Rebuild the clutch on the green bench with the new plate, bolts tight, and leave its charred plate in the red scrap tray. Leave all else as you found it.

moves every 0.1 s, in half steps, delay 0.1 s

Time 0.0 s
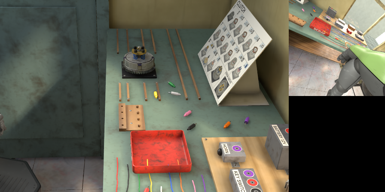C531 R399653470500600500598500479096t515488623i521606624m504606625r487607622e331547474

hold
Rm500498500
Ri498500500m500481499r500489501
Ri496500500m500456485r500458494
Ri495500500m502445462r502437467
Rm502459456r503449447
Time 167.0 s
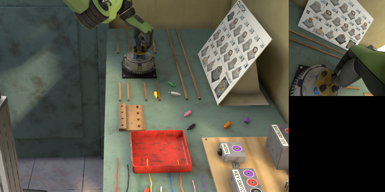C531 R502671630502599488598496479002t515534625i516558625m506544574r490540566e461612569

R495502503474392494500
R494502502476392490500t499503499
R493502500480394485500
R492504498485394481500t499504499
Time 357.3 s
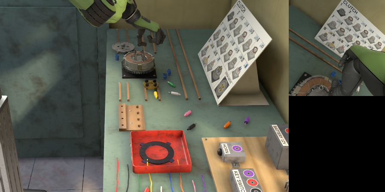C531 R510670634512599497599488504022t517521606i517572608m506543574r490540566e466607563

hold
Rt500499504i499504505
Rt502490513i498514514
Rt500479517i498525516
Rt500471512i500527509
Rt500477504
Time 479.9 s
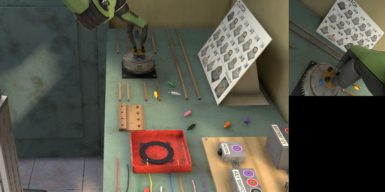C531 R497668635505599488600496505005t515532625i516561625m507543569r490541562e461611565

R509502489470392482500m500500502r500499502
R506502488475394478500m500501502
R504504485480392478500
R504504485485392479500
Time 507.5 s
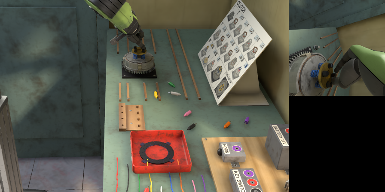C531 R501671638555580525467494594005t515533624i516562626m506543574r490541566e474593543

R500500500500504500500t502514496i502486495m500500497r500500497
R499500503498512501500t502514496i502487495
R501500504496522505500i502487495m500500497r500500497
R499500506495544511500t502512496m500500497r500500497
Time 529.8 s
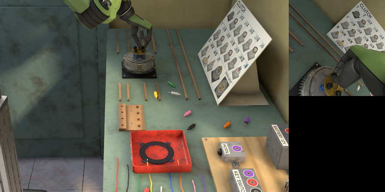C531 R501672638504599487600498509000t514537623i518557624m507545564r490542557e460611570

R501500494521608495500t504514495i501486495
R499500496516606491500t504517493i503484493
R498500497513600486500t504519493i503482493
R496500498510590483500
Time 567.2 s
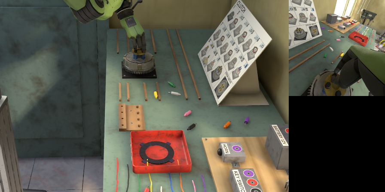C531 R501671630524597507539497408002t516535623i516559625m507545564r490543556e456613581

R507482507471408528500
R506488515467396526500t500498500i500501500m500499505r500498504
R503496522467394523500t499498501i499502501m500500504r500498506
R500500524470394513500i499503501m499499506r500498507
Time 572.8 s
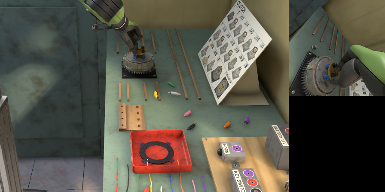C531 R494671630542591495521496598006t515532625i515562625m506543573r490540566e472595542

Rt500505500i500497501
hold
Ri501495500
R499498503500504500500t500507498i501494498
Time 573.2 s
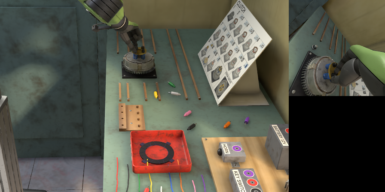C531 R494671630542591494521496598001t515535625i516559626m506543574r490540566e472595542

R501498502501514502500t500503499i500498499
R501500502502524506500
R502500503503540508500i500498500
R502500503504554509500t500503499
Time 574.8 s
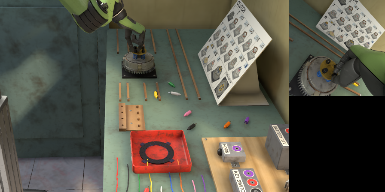C531 R494672630502600493599497486000t514536624i517557625m506544565r490541557e459612563

R499500496514556495500i501488496m500501498r500501499
R499500498512548496500t504515495
R499500498508530497500t505514495i501489496r500501499
Rt507511497i501491497
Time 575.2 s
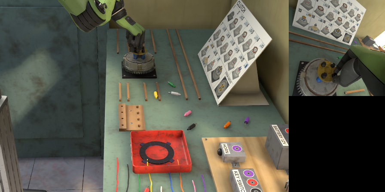C531 R494672629504600500589496454000t511536624i516557625m506545563r490542556e457614568

Rt508510497i501492497
Rt508509498i501493498
Ri501494498
Rt505506499i500496499
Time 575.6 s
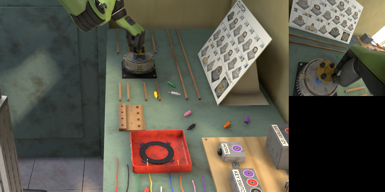C531 R494672629504600500588496453000t512536624i516557625m506545563r490543556e457614568

Rt501502499i500498499
R501498502500496500500t500499500i500501500
R501492502494480502500t500498500i500502500
R501486502488458504500t500497500i500503500
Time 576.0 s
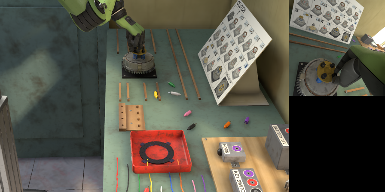C531 R494671629504600500590496456002t512535625i516559625m506545563r490543556e457614568

R503482505481430504500t500497500
R505484511474410501500t501497500m500500502r500499503
R509490516472400498500t502498500m500499507r500498506
R510498522471396493500m500500505r500497506
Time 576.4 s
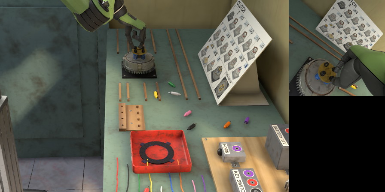C531 R495668631506599486600495507006t513531625i516561625m506545564r490542557e461611562

R512500524472396488500t502500500m500500503r500499506
R512500524474398484500i499501500m500498504r500500505
R509502520477398477500m500498504
R507504517480396475500m500499504
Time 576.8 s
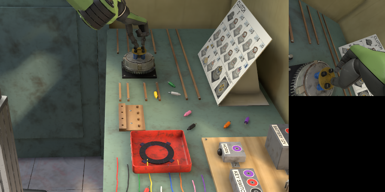C531 R499668635529594480568495573006t515531625i515562625m507543570r490540565e466606555

R504510509486396473500
R502516503492400474500
R501518497498416480500m500501501
R499518496503440486500
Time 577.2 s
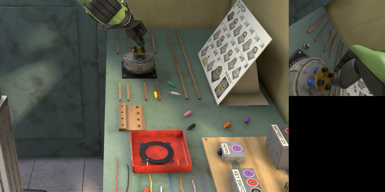C531 R501670638554584502501496600006t515531625i515563625m507542573r490540566e471598547

R498512497503468493500m500501501
R499504498502488499500
hold
R500500500
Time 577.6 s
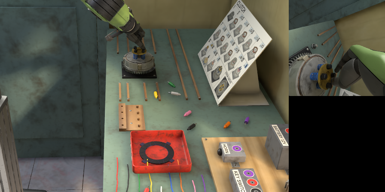C531 R501671638556581515480495598006t515531624i515563625m507543574r490540566e473595544

Rt500505500i500496500
Ri500495500
R498502501t501505500i501495500
R499502503500502500500t501504499i501496499
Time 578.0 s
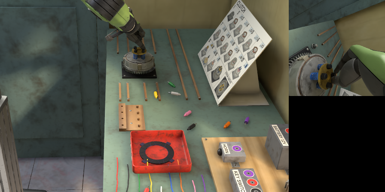C531 R501671638556582515481495598001t514535625i516559626m507543574r490540566e473595544

R499502503500504500500t502511496i502490496m500500498r500500498
R499502503499514503500t503518493i503484493m500500497r500500497
R501500504497526507500m500500497
R502500506498544511500t504520492i503482492m500500497r500500497
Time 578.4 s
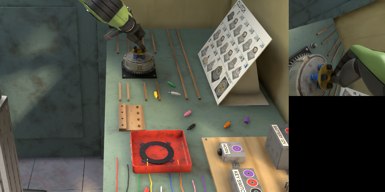C531 R501672638556582511487496599000t514536624i517557625m507544572r490540564e472596545

R502500506499558516500t504523491i503480491m500500497r500500497
R502500506500566517500t505524490m500500497
R503500505503566518500i503480491m500500497r500500497
R505498504507566517500t507523490i504481491m500500497
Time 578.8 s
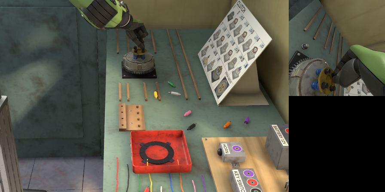C531 R501672638546588489529497596000t512537624i516556624m507544568r490540560e468602550

R507498503510568518500
R506498501513568518500t508521491i504482492m500500497r500501498
R507498500515566514500
R506498498516566513500
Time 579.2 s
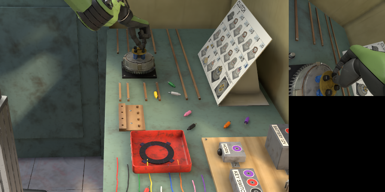C531 R501672638526594478570497571000t512538623i522555624m507544565r490541558e464608558

R503500501518566512500t508522491i495481491m500501498r500501499
R502502503518566509500t509522491i493480490
R503500501517566507500t512521491i496478489r500501499
R505500494516568506500t510519493i501480491r499501499
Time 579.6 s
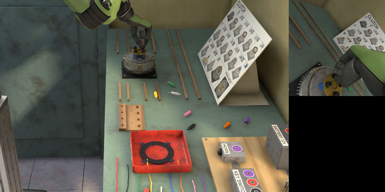C531 R501672638509598483595497531000t507541621i519555624m507545563r490542556e462610565

R506500491517568503500t511516494i502482492
R502502489516568501500t511514495i503484493
R501502487514566500500t511512497i502487495
R499502488512562499500t511510497i502489495
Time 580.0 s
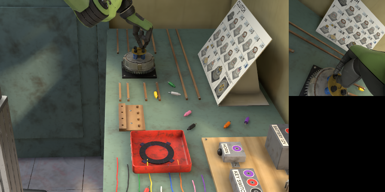C531 R501671639500600493599499483000t505541621i517555624m507545562r489543556e459612573

R498502490509554499500t512509498
R498502490503534498500t511508499i501490496
Rt511509498i501488495
Rt512512497i502485494
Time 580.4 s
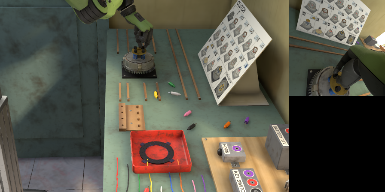C531 R502671639500600499588499453000t505541621i517556624m507545562r489543556e458612580

Ri502486494
Rt511512496
Rt510507498i501492497m500500502r501499502
Rt506496501i499503500m500499504r501499505
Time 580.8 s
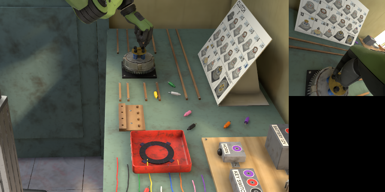C531 R502670638501600499588499453000t509543622i517552623m507545562r489543556e458611580

Rt505489503i498509502m499499509r501498509
Rt505488503i498511503m500499506r500498508
Rt505487503i497512503
Rt504490502i499507501m500500502
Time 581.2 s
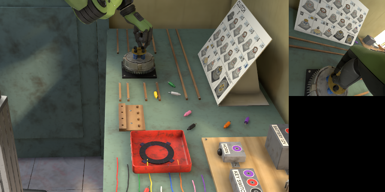C531 R501671638500600498588499453003t514534624i516561625m506543570r490540565e458612580

R503498501t501497501i500502500r500500501
R500494500i500499500m499500502
R500486500i500497500m500500502
R500480500499500498500t499502500m500500502
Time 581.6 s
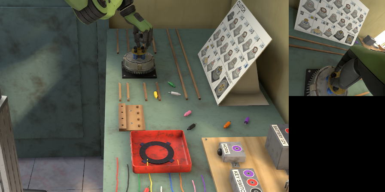C531 R501671637500600498588499453009t516529625i515564626m506543572r490540566e458612579

R499478498499498498500
R497480495498496497500
R487486485496490498500
R477494474496486498500
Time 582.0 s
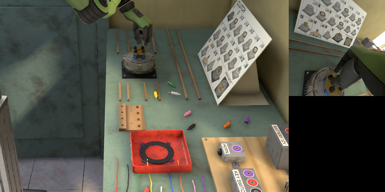C531 R501667637502600497589497455007t515531625i515562626m506543574r490540566e459611578

R471498464496480498500
R469500463496478498500
R473500468496480498500
R478500476499486498500
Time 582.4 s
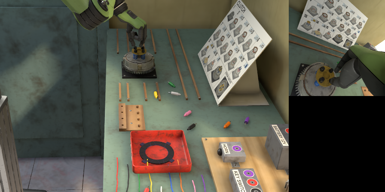C531 R495666630505600495595494468006t515531625i515562626m506543574r490540566e460612568

R486500487500492500500
hold
hold
hold
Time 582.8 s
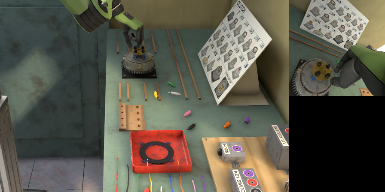C531 R493666627505600494596493473006t515531625i515562626m506543574r490540566e460611563

hold
R500500500497488499500
R501500502496474501500
R501500502493456500500
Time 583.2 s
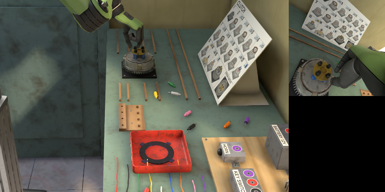C531 R493666627506600494597493478006t515531625i515562626m506543574r490540566e461611562

R499500503490442500500
R499500503488426496500
R499502506485414493500
R499502506484408491500
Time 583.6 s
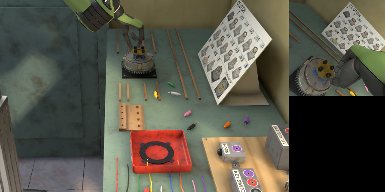C531 R494666628511599489597492524006t515531625i515562626m506543574r490540566e464607555

R498502504484408487500
R495502503483408485500
R495504503484408484500
R495504503485408481500
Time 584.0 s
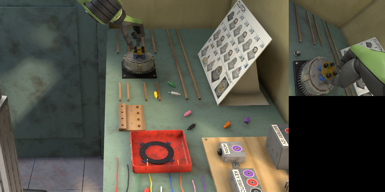C531 R494666629528596490561491579006t515531625i515562626m506543574r490540566e472597545

R497504502485408481500
R497508502488410479500
R497512499490416478500
R499516498494444485500
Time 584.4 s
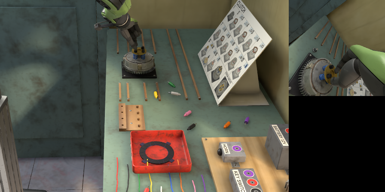C531 R494668630544590504499496600006t515531625i515562626m506543574r490540566e478585542

R499520498500474493500
R497518499
R498512501
hold
